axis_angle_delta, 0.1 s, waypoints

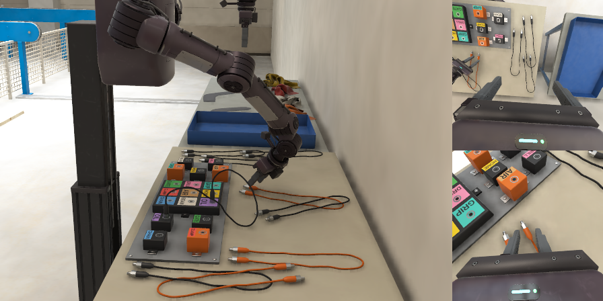R 403 128 31, -48 43 -77, 67 74 0, 32. L 343 510 454, 0 0 -100, 0 100 0, 110. Base. Camera 385 -1541 670, -5 95 -31, 100 6 2

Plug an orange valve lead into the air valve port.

right position: -0.5 0.5 -1.0; rotation: 0.03 -0.36 -0.93 0.4
left position: 0.0 0.1 0.0; rotation: 0.67 -0.74 -0.03 0.1
base: 0.0 0.0 0.0
